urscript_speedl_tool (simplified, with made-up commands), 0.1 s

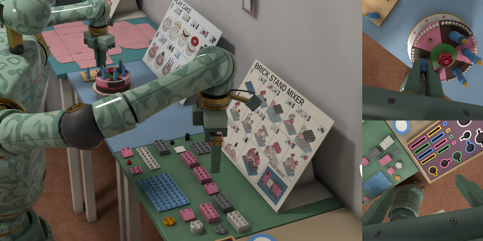R 74 742 1106, 0 100 0, 6 0 -100, 110. L -284 953 1988, 0 100 0, 80 -1 -60, 10. Base. Camera 1081, 0 51 86, 100 -1 0

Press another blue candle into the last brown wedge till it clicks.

right: speedl(in_tool([0.000, 0.000, 0.000, 0.00, 0.00, 0.00]), a=5)
right: rq_move(0)
left: speedl(in_tool([0.001, -0.002, 0.023, 0.00, 0.00, 0.00]), a=5)
left: rq_move(254)
set_base([0.000, 0.000, 0.00])
